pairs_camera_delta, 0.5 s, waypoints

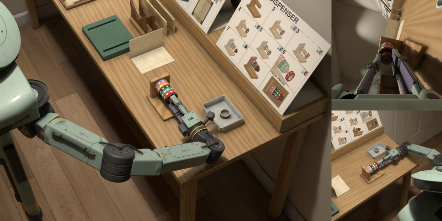R 35 -29 1983, -49 -66 57, 18 56 81, 25. Base. Camera 1571, -1 -65 -76

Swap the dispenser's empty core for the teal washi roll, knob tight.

position x=+0 y=+0 z=+0 grip=+14 | base forward=+0 left=+0 turn_left=+0.0
